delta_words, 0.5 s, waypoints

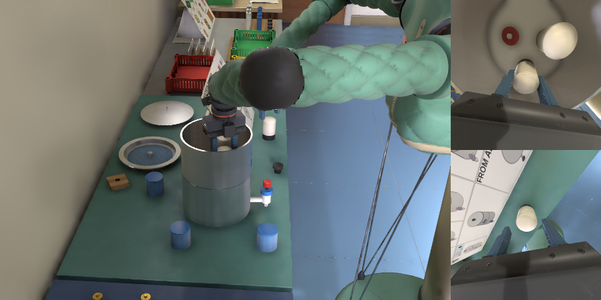R 163 954 1839, 0 100 0, 77 0 64, 64. L -1 842 1373, 1 100 0, 93 -1 36, 46. Base. Camera 1058, 0 52 86, 100 0 0

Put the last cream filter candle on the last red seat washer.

R right 0 L down 1 ccw 2 open 11 B500500500
